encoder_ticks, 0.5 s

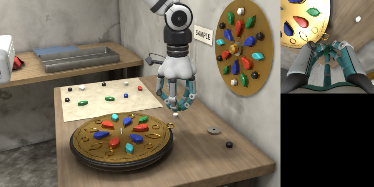R joints 21 43 92 0 45 1, 609 -212 113, 1 0 -100, 93 -37 1, 19, tips 0 -18 146, 20 -6 146, 8 11 146, -11 16 146, -18 -6 147. Torso joints 748. Base. Camera 258 -916 470, 30 88 -38, 94 -33 -3
2289,2541,3090,2047,2555,2056,19,0,-18,146,20,-6,146,8,11,146,-11,16,146,-18,-6,147,748,0,0,2048

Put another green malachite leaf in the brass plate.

2356,2489,3235,2048,2467,1698,4,0,-14,144,14,-5,144,4,7,144,-8,11,144,-11,-3,143,748,0,0,2048
